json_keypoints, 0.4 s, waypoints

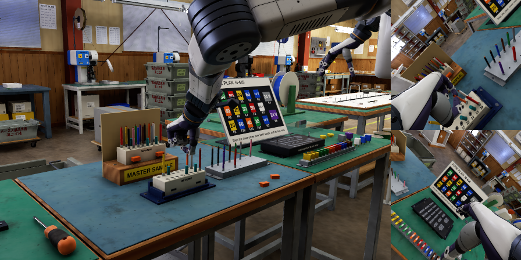R 356 -471 321, 0 0 -100, 100 0 0, 96, tips 15 -12 123, 21 106 124, 4 106 125, -13 107 122, -28 104 102. L 576 189 97, 8 -3 -100, -90 43 -9, 0, tips 19 -37 105, 19 -53 108, 6 -45 63, -10 -43 56, -22 -41 51. Base. Camera -24 963 372, 58 -79 -20, -80 -59 2
{"right": {"points": [355.8, -471.3, 441.2, 297.8, -471.3, 321.2, 413.8, -471.4, 321.2], "thumb": [14.9, -12.0, 123.1], "index": [21.1, 105.6, 124.2], "middle": [3.9, 106.3, 125.3], "ring": [-12.6, 106.7, 121.6], "little": [-28.1, 104.4, 102.2]}, "left": {"points": [566.4, 191.7, 216.3, 567.4, 193.0, 95.9, 585.4, 184.4, 97.6], "thumb": [18.5, -37.4, 105.4], "index": [19.0, -53.3, 107.9], "middle": [6.3, -44.9, 62.6], "ring": [-10.1, -42.9, 55.9], "little": [-21.8, -41.5, 51.2]}, "base": [0.0, 0.0, 0.000]}

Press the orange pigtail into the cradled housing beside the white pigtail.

{"right": {"points": [356.2, -471.2, 441.6, 298.1, -471.2, 321.6, 414.1, -471.3, 321.6]}, "left": {"points": [567.2, 192.2, 216.1, 565.4, 194.6, 95.4, 588.7, 183.5, 97.6], "thumb": [18.4, -30.2, 105.8], "index": [17.9, -61.5, 107.6], "middle": [6.3, -44.4, 65.1], "ring": [-10.2, -42.1, 57.8], "little": [-21.1, -40.6, 51.8]}, "base": [0.0, -0.1, 0.000]}
